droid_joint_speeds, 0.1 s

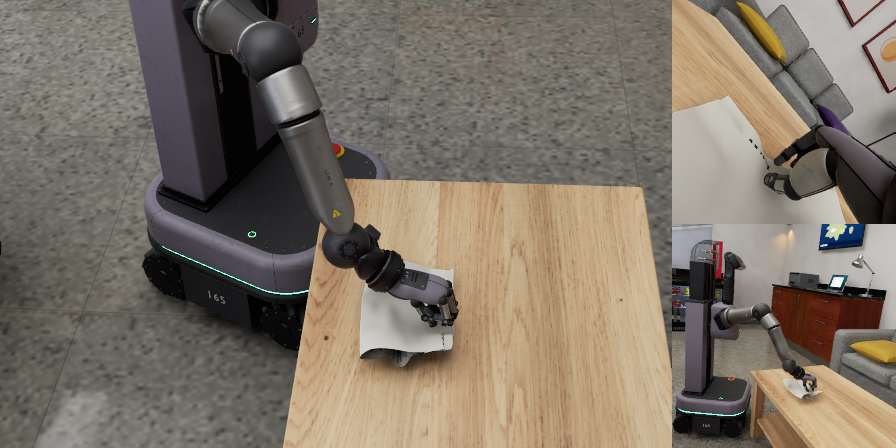R joints 119 33 -10 83 -82 34 38, 577 -335 447, 26 8 -96, 92 30 27, 6, tips 13 25 105, 13 50 106, 5 36 62, -8 33 55. Torso joints 366. Camera 1109 -1379 1699, -42 61 -67, 85 53 -5

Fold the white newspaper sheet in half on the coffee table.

[-0.02, 0.24, 0.07, 0.10, 0.24, 0.31, -0.50, 1.00, 0.000, 0.011, 0.000, 0.000, 0.000, 0.000, 0.000, 0.000, 0.000, 0.000, 0.000, 0.000, 0.000]
